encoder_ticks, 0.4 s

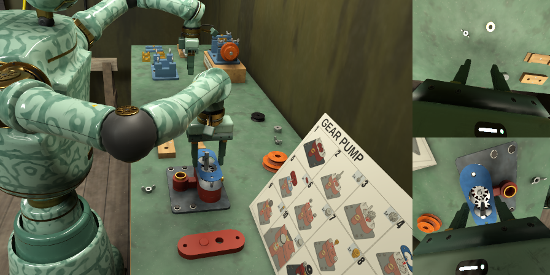R joints 104 38 -94 101 -121 107 -68, 506 -168 87, 0 0 -100, -99 -12 0, 57. L joints 139 60 -124 107 140 -103 75, 466 332 162, -1 0 -100, 4 -100 0, 46. Torso joints 271. Base. Camera 438 -941 607, 7 86 -50, 100 -5 4
3232,2480,982,3198,666,3261,1274,57,3632,2731,632,3271,3643,875,2905,46,271,0,0,2048

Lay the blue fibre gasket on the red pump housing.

3204,2480,976,3198,652,3235,1288,54,3632,2731,632,3271,3643,875,2905,46,271,0,0,2048
